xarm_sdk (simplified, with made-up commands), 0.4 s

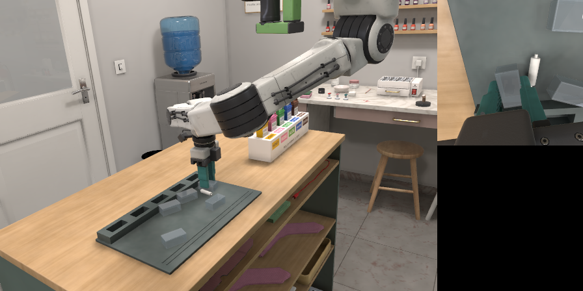R 679 232 34, 0 0 -100, -40 92 0, 28. Base. Camera -157 830 531, 74 -58 -35, -63 -77 -6
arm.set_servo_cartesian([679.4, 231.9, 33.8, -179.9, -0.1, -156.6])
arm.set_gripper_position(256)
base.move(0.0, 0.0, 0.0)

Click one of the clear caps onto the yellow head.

arm.set_servo_cartesian([680.1, 225.4, 49.4, -179.9, -0.1, -155.1])
arm.set_gripper_position(5)
